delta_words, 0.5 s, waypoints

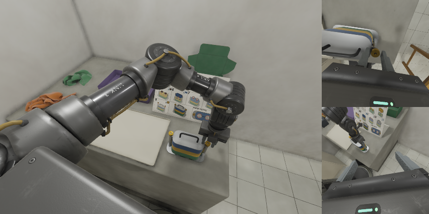R 447 283 132, -31 71 64, 90 0 43, 110. L 217 571 313, 0 100 0, 91 0 -41, 33. Base. Camera 710, 0 73 69, 100 0 0

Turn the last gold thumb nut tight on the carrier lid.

R right 0 L right 0 ccw 65 B500500500
